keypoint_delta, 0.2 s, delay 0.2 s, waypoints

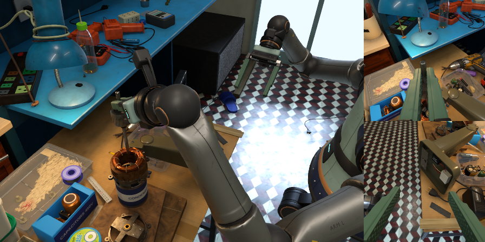R 215 546 831, -41 58 -70, -86 -1 50, 80. L -128 396 543, -54 48 69, 79 -1 62, 7. Camera 741, 0 63 78, 100 0 0

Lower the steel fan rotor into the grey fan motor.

R500499500 L500564500493502494505502503
